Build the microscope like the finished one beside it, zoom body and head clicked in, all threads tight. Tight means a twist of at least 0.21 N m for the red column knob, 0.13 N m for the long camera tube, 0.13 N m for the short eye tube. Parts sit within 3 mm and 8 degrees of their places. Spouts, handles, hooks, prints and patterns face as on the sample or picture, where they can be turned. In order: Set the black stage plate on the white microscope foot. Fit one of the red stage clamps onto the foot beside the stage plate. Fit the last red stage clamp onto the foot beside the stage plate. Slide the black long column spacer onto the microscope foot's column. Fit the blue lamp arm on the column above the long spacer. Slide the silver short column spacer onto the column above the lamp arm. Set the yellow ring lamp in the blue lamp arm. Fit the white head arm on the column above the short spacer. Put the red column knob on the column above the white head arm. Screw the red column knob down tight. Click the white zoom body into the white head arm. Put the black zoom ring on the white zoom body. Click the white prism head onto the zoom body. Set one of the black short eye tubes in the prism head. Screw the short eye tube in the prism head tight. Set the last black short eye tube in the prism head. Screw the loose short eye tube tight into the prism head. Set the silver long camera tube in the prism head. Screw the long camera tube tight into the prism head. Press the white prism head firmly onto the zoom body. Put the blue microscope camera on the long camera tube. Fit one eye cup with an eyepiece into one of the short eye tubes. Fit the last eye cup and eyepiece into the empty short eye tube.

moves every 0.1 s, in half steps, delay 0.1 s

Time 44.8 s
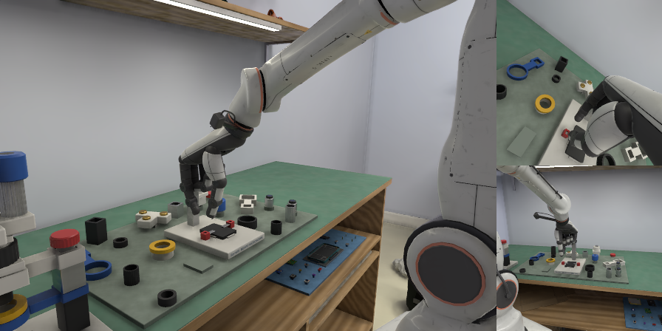C513 R474563438500600498418501557009t520545676i522588678m509562600r486557589l469557580e568464352

R437466505502490501500m499500503r500500503l500500502
R416484508502488501500m499500503r500500503l501500502
R412498509502488501500m500500503l501500502
R421518506502490501500m500500502l501499501
R443534505503492503500l501499501
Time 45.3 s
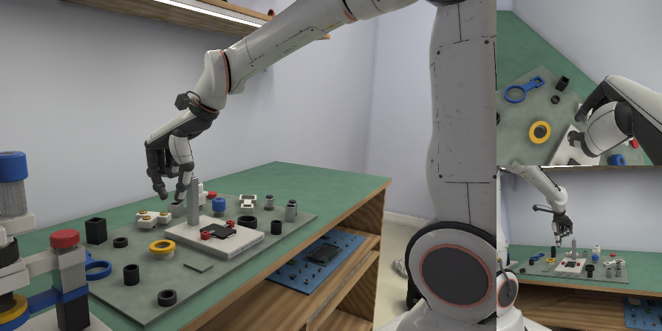C513 R454557440501600499413501549010t521544676i522588678m509562605r486557594l469557583e560465360

R467548503
R489554500501498503500l501499501
R499546497
R503528499
R503510499
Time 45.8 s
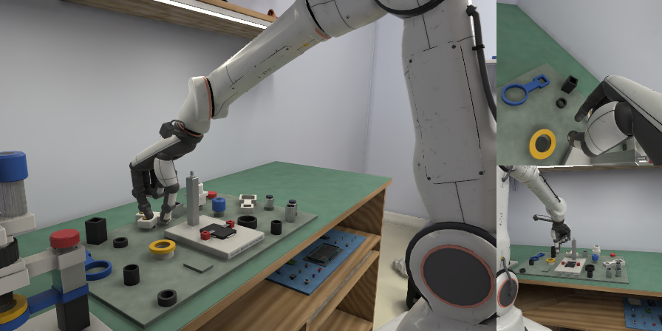C513 R447570440500600500411500546010t521544676i522588678m509562605r486557594l470556584e552467367

hold
hold
hold
Rt500499501i500504501m500500501
Rt500486503i500518503m499500512
Rt500465504i502536504m498518547
